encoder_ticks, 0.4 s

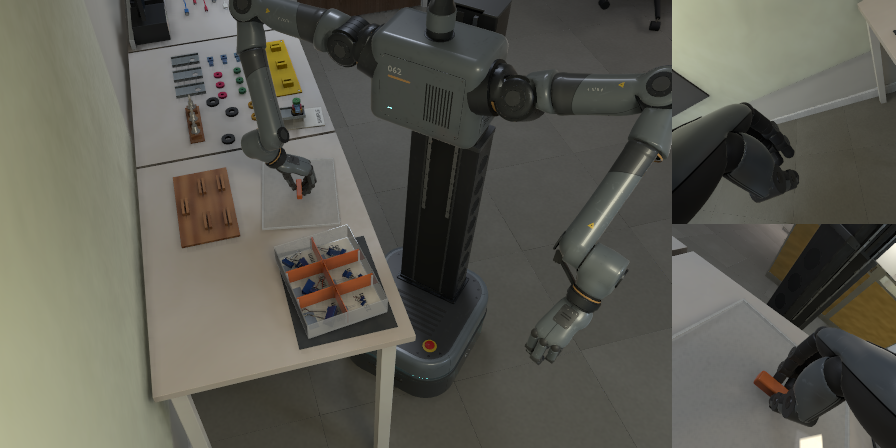R joints 3 100 -55 131 106 -51 -114, 186 -334 31, 0 -1 -100, -66 75 -1, 11, tips 17 31 123, 25 59 125, 6 58 124, -13 56 122. L joints 32 117 -63 119 110 -18 -10, 463 470 201, -1 -1 -100, -96 28 1, 15, tips 17 -31 123, 25 -63 125, 6 -63 125, -13 -41 67. Torso joints 722. Base. Camera 1275 521 1383, -56 -37 -74, -53 85 -3
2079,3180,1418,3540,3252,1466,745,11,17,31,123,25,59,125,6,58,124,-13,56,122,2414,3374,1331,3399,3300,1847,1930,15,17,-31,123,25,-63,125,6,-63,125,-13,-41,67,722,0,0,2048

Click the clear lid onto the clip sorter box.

2101,3282,1459,3613,3346,1458,734,0,20,59,112,24,43,119,6,53,121,-13,52,120,2414,3374,1331,3398,3301,1847,1929,15,17,-31,123,25,-63,125,6,-63,125,-13,-41,67,722,0,0,2048
